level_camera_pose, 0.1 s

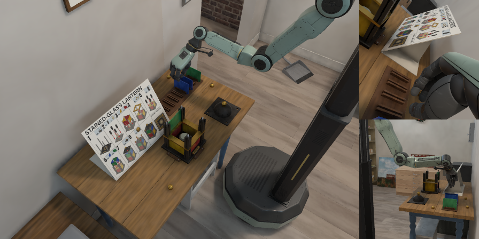R 6 1132 1176, -14 99 7, -74 -6 -67, 12, tips 19 41 149, 31 72 150, 8 72 150, -14 48 80. Base. Camera 1285, 0 79 61, 100 -1 0
R501783544486599507426494433012t500500500i500500500m500500500r500500500 B500500500

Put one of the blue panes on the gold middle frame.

R502788552487599505434495425012
